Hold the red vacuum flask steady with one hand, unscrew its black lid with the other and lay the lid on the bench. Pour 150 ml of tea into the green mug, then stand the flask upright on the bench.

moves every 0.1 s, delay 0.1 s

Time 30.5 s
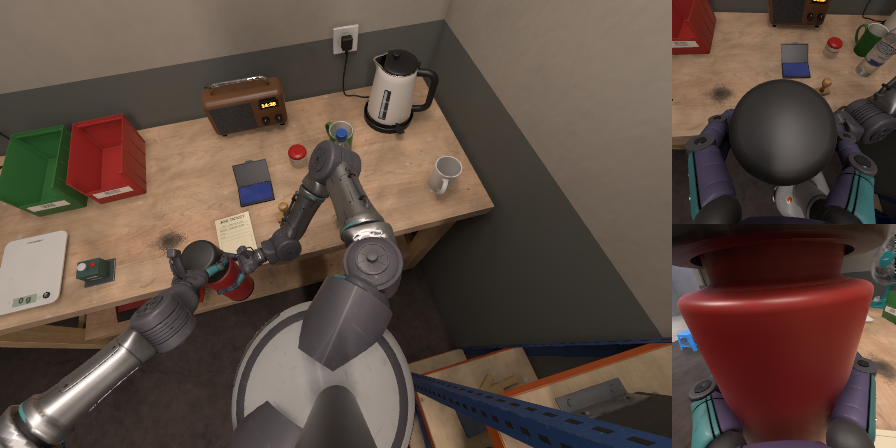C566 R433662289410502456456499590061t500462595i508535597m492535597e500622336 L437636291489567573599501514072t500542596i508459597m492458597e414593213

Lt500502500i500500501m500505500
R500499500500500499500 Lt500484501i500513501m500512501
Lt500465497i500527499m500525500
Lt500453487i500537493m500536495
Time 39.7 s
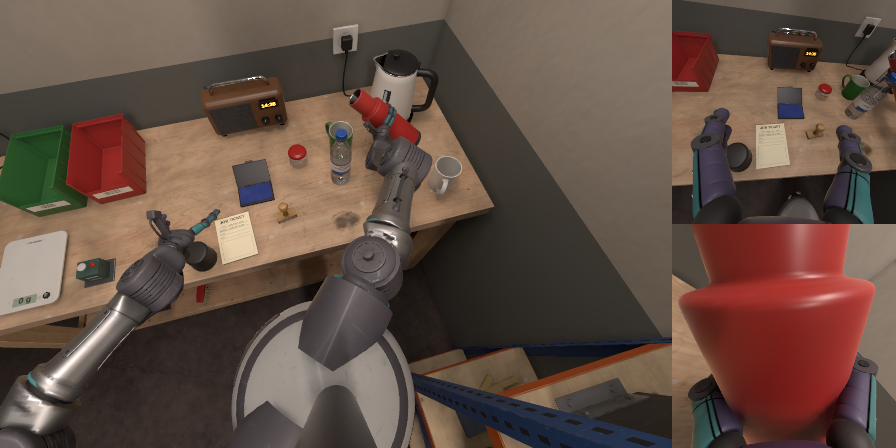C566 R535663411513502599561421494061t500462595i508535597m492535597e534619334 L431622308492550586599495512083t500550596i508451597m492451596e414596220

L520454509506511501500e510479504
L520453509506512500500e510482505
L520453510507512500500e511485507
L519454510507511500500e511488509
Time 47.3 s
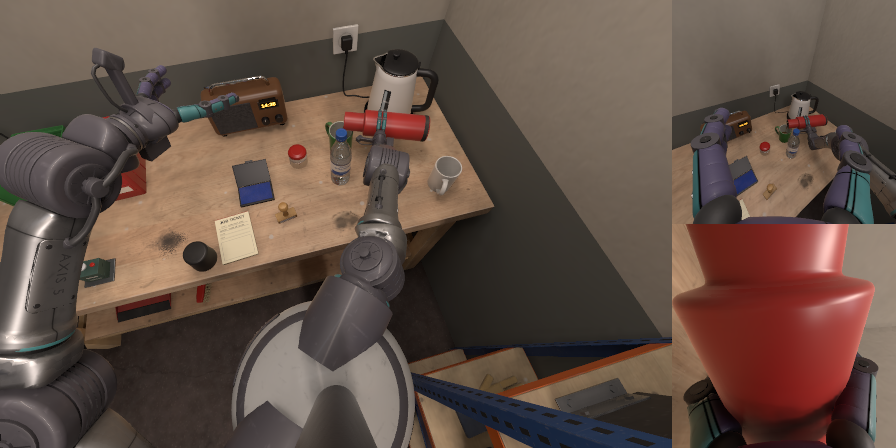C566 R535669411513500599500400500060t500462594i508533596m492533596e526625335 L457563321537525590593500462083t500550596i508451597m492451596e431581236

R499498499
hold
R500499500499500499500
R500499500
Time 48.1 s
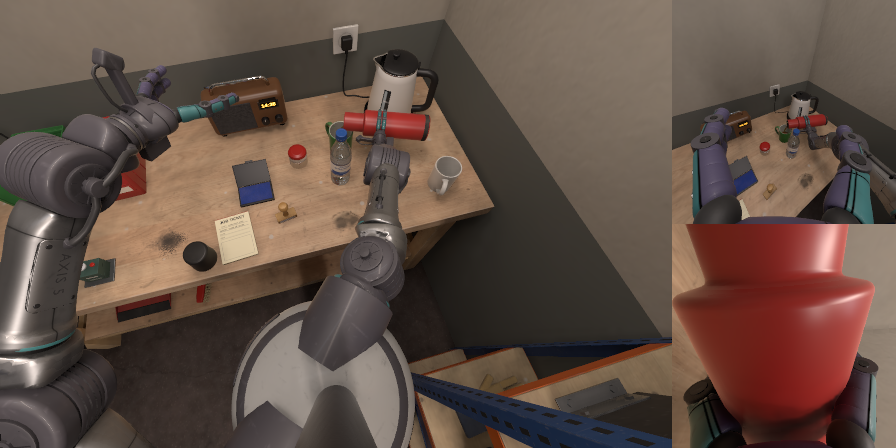C566 R535669411513500599499400500060t500462594i508533596m492533596e526624335 L457563321537525590593500462083t500550596i508451597m492451596e431581236

hold
hold
hold
hold
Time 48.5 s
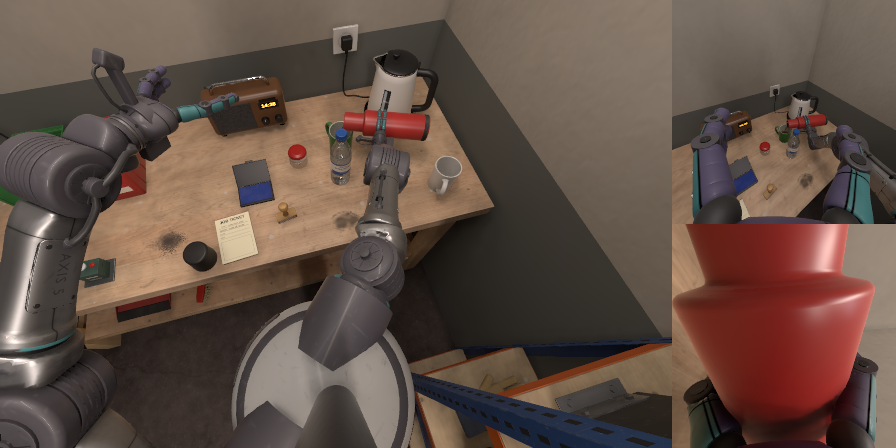C566 R535669411513500599499400500060t500462594i508533596m492533596e526624335 L457563321537525590593500462083t500550596i508451597m492451596e431581236

hold
hold
hold
R500498500
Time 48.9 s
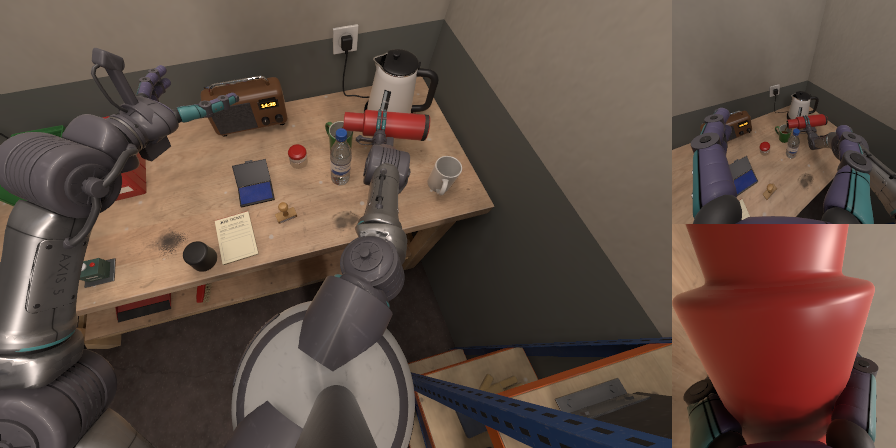C566 R535670413512500599499400500060t500462594i508533596m492533596e527625337 L458564323536525590593500463083t500550596i508451597m492451596e433582237

hold
hold
R500499500
hold
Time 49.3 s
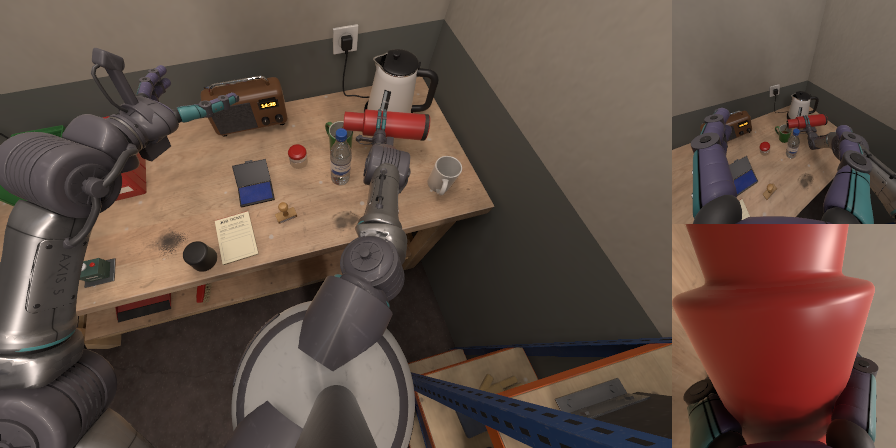C566 R535669413512500599499400500060t500462594i508533596m492533596e527625337 L458564323536525590593500463083t500550596i508451597m492451596e433582237

R500499500500499500500
R500501499500499502500
R500503499501500504500
R501506500501500507500
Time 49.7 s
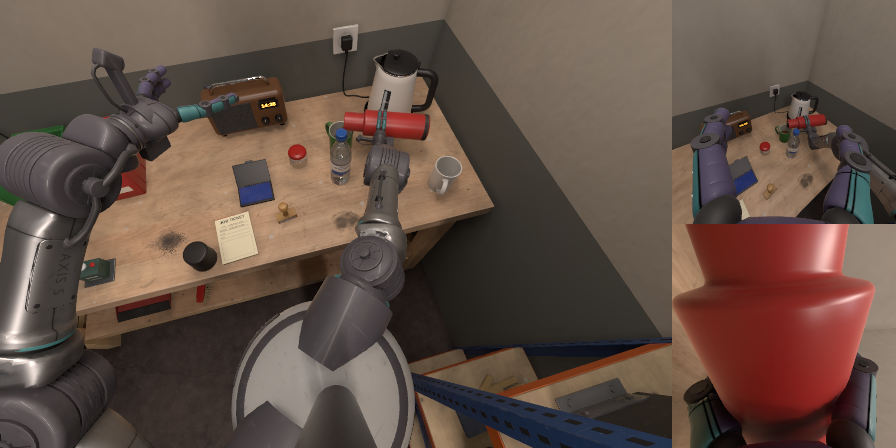C566 R535670413511500599501400500060t500462594i508533596m492533596e527626337 L458564323536525590593500463083t500550596i508451597m492451596e433582237

R502508500501500509500
R502508499501500510500
R501507499501500510500
R500505499500500509500
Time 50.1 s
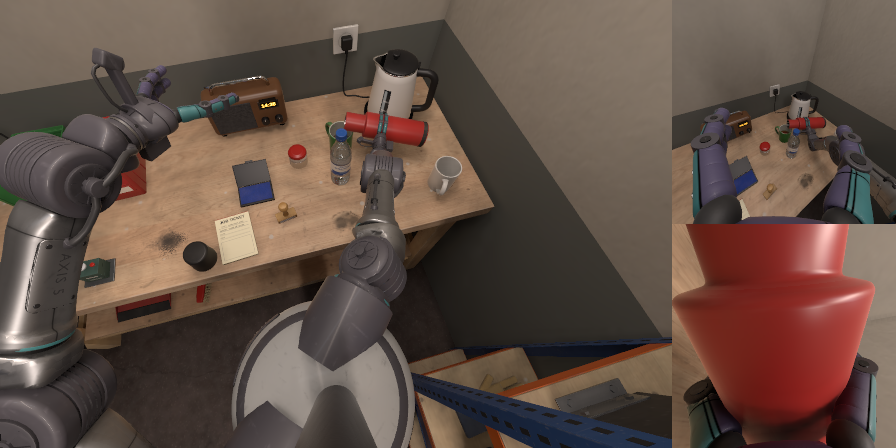C566 R535673411512500599514401498060t500462594i508533596m492533596e524630334 L457563321537525590593500462083t500550596i508451597m492451596e431581236

R500504499500500507500
hold
R500500500
hold
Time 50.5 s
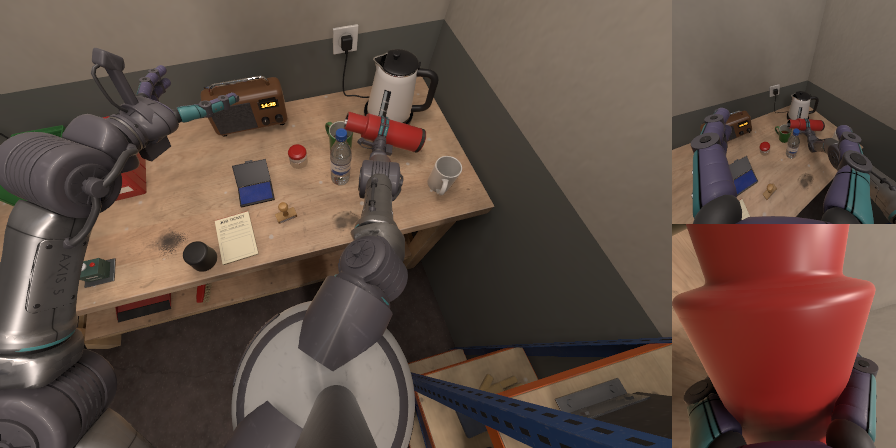C566 R536676413511500599525403498060t500462594i508533596m492533596e524633334 L458564323536525590593500463083t500550596i508451597m492451596e433582237

hold
hold
hold
hold
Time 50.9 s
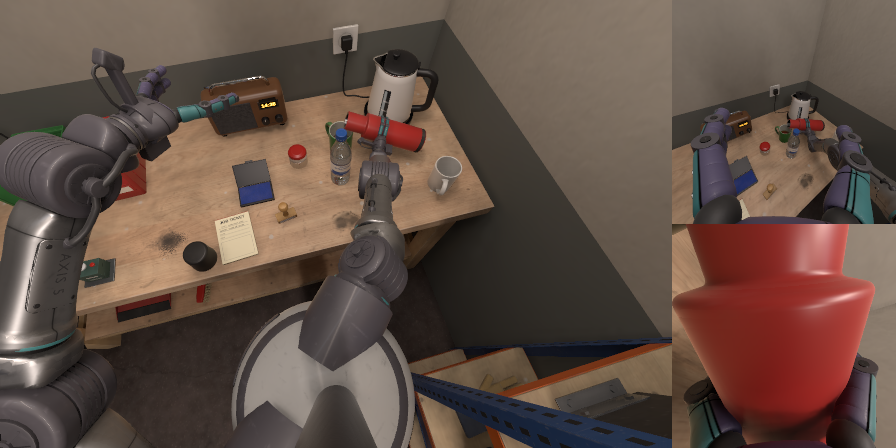C566 R536676413511500599525403498060t500462594i508533596m492533596e524634334 L458564323536525590593500463083t500550596i508451597m492451596e433582237

hold
hold
hold
hold
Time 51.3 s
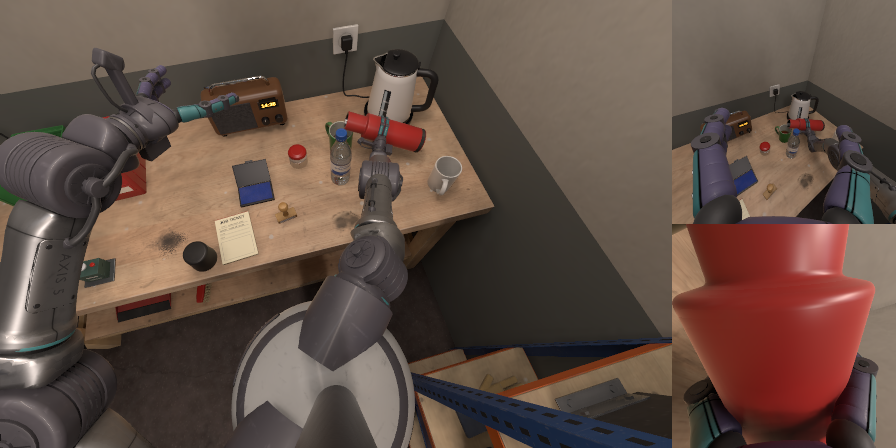C566 R536676413511500599525403498060t500462594i508533596m492533596e524634334 L458564323536525590593500463083t500550596i508451597m492451596e433582237

hold
hold
hold
hold
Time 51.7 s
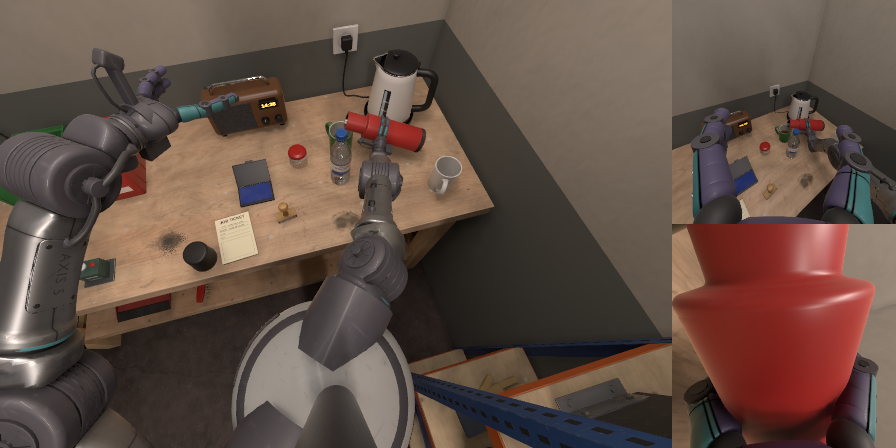C566 R536676413511500599525403498060t500462594i508533596m492533596e524634334 L458564323536525590593500463083t500550596i508451597m492451596e433582237

hold
hold
hold
hold
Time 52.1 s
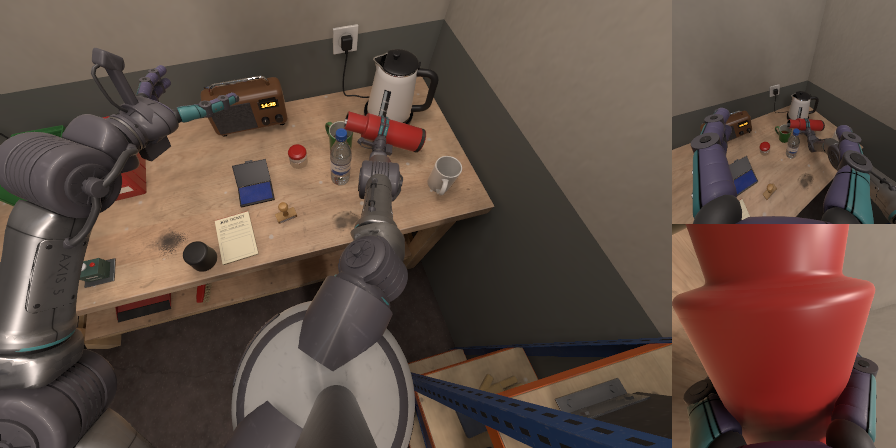C566 R536676413511500599525403498060t500462594i508533596m492533596e524634334 L458564323536525590593500463083t500550596i508451597m492451596e433582237

hold
hold
hold
hold
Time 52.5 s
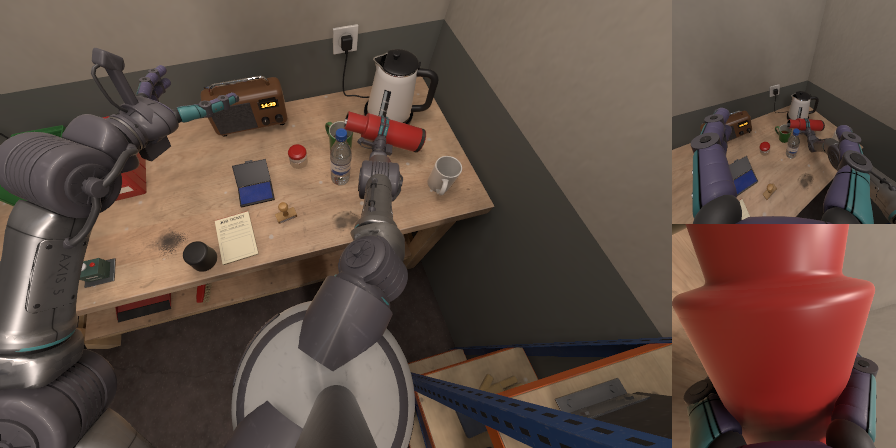C566 R536676413511500599525403498060t500462594i508533596m492533596e524634334 L458564323536525590593500463083t500550596i508451597m492451596e433582237

hold
R501497499500501497500
R501495499499501494500
R500493500499500491500
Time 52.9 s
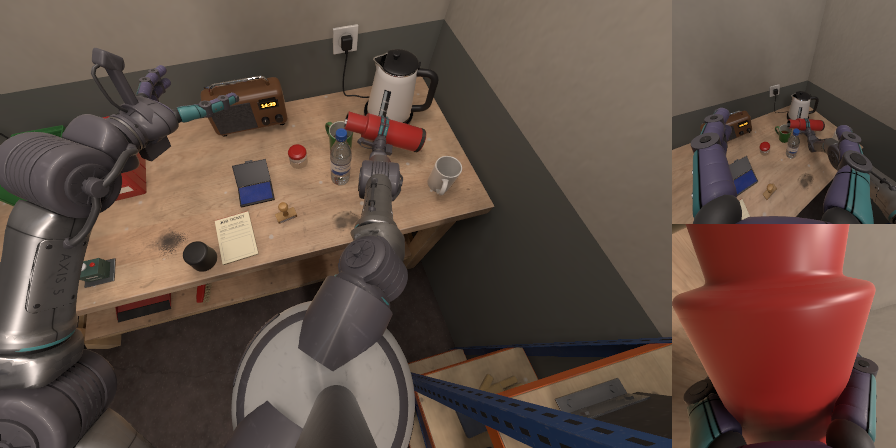C566 R536676413512500599523403497060t500462594i508533596m492533596e524633335 L458564323536525590593500463083t500550596i508451597m492451596e433582237

R500492500499500490500
R499491499498500489500
R499490500498500490500
R499492500499500492500
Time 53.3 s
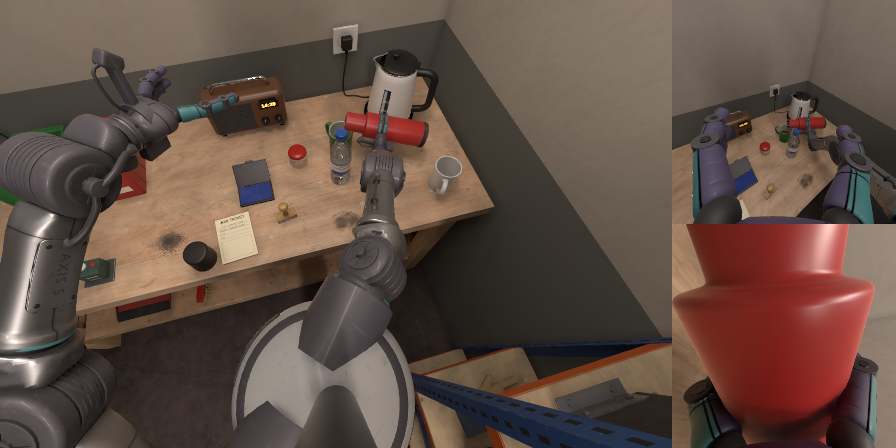C566 R535672411513500599510400499060t500462594i508533596m492533596e524628334 L457563321537525590593500462083t500550596i508451597m492451596e431581236

R499493499499500493500
R499494500499500494500
R499495500500500496500
hold
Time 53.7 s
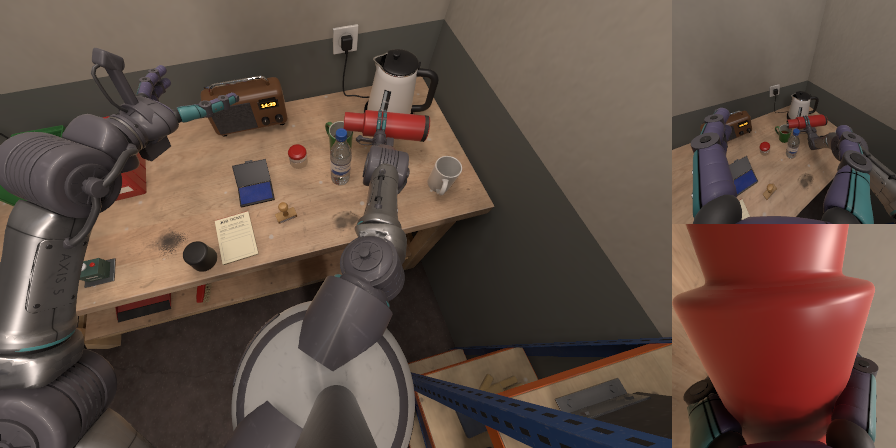C566 R535669411513501599499400501060t500462594i508533596m492533596e526625335 L457563321537525590593500462083t500550596i508451597m492451596e431581236

R500498500500500499500
hold
R500499499
hold
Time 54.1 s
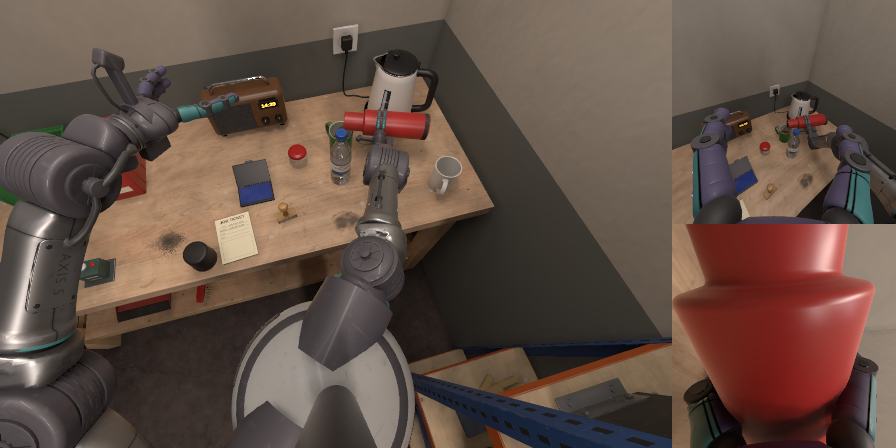C566 R535669413512500599498400500060t500462594i508533596m492533596e526625337 L458564323536525590593500463083t500550596i508451597m492451596e433582237

hold
hold
hold
R500501500500500502500
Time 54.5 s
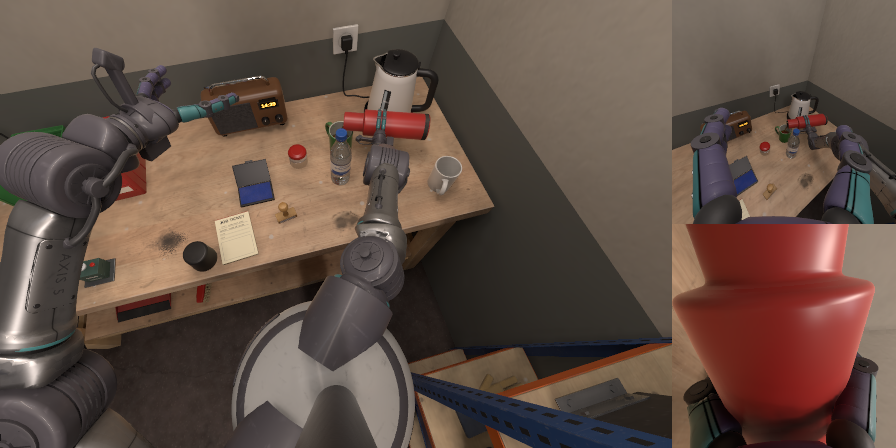C566 R535669413512500599498400500060t500462594i508533596m492533596e527625337 L458564323536525590593500463083t500550596i508451597m492451596e433582237

R501504499500500505500
R502506499501500507500
R502507499501500509500
R501508500501500510500
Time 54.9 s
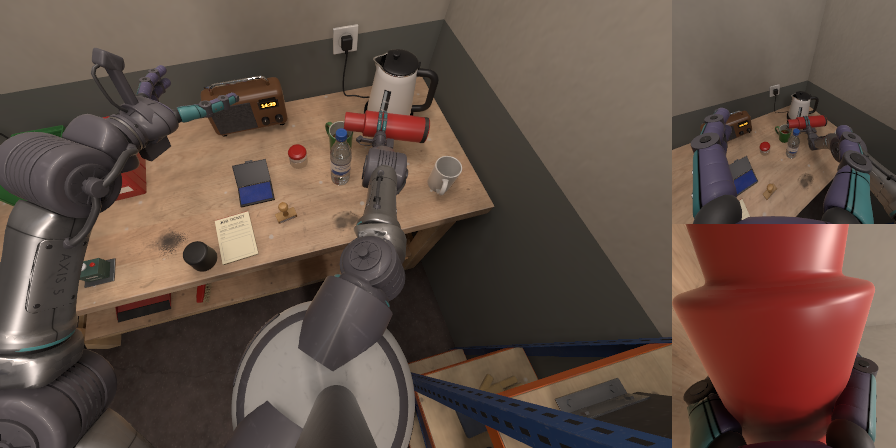C566 R536671413512500599505400499060t500462594i508533596m492533596e526627336 L458564323536525590593500463083t500550596i508451597m492451596e433582237

R501507500501500510500
R500506499501500509500
R500504499500500507500
R500502500500500503500
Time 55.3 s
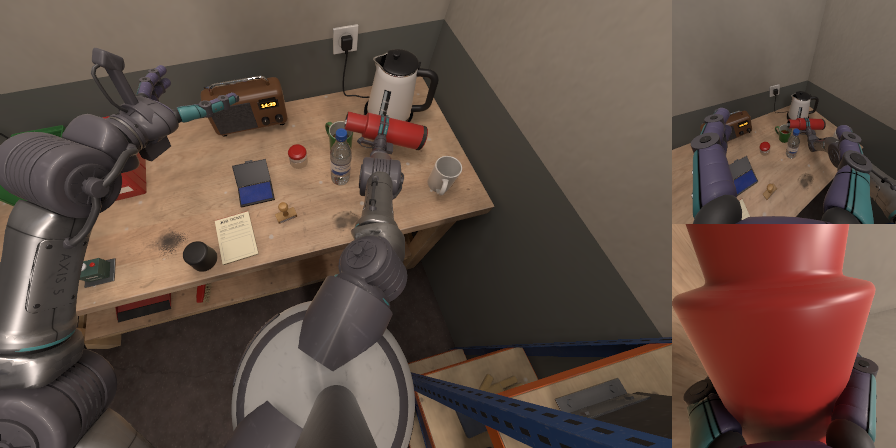C566 R535674411513500599520402498060t500462594i508533596m492533596e523631333 L457563321537525590593500462083t500550596i508451597m492451596e431581236

hold
hold
hold
hold
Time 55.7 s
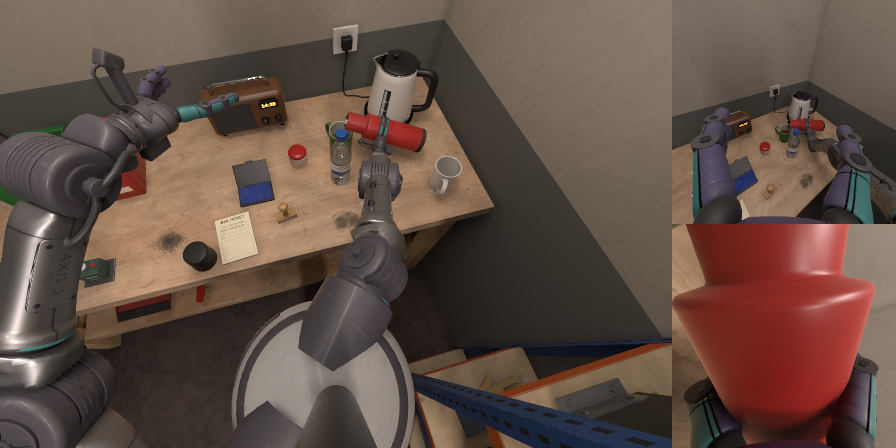C566 R536676413512500599524403497060t500462594i508533596m492533596e524634334 L458564323536525590593500463083t500550596i508451597m492451596e433582237

hold
hold
hold
hold
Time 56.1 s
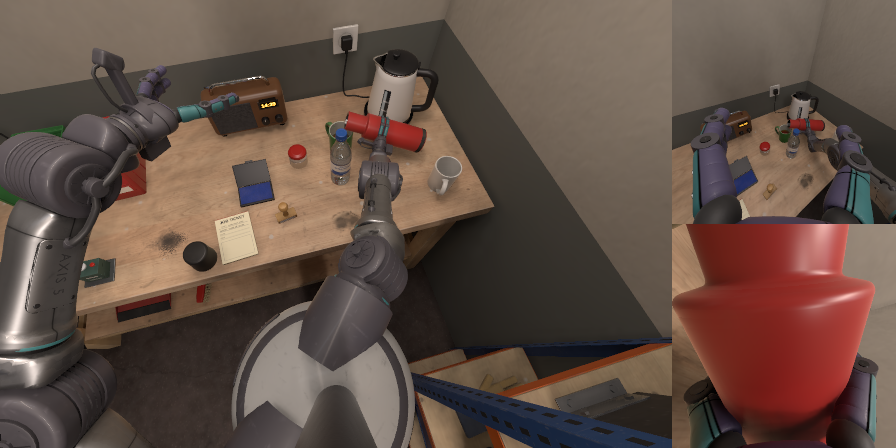C566 R536676413512500599523403497060t500462594i508533596m492533596e524634334 L458564323536525590593500463083t500550596i508451597m492451596e433582237

hold
hold
hold
hold
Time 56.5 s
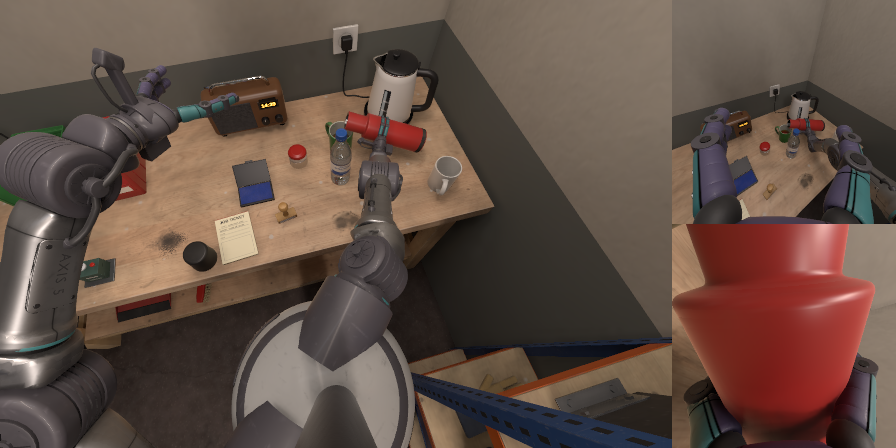C566 R536676413512500599523403497060t500462594i508533596m492533596e524634334 L458564323536525590593500463083t500550596i508451597m492451596e433582237

hold
hold
hold
hold
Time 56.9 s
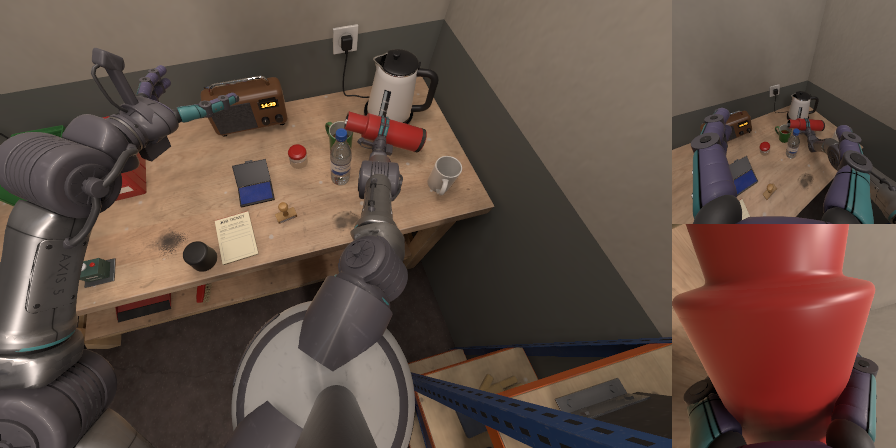C566 R536676413512500599523403497060t500462594i508533596m492533596e524634334 L458564323536525590593500463083t500550596i508451597m492451596e433582237

hold
hold
hold
hold
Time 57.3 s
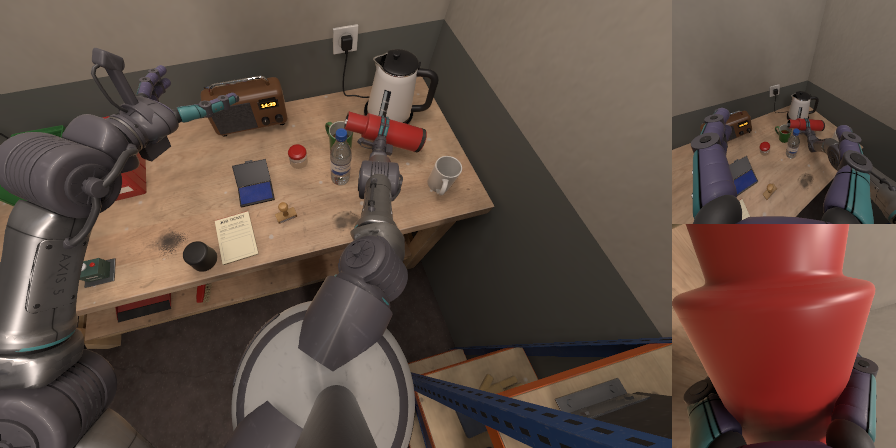C566 R536676413512500599523403497060t500462594i508533596m492533596e524634334 L458564323536525590593500463083t500550596i508451597m492451596e433582237

hold
hold
hold
hold
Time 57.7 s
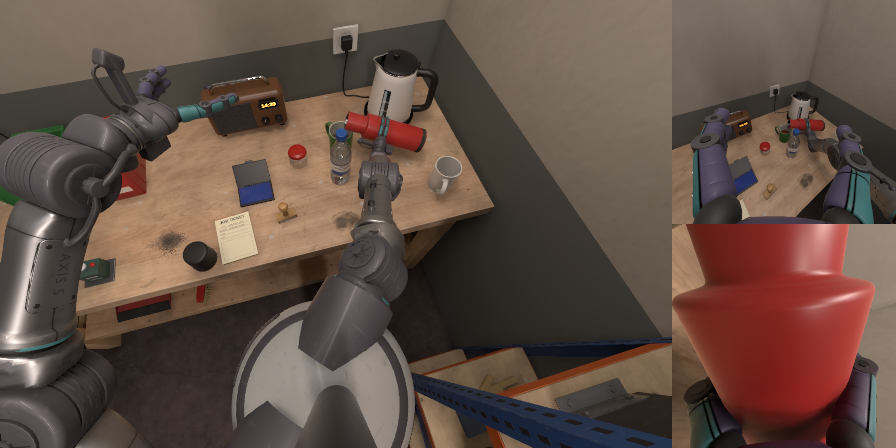C566 R536676413512500599523403497060t500462594i508533596m492533596e524634334 L458564323536525590593500463083t500550596i508451597m492451596e433582237

hold
hold
hold
hold
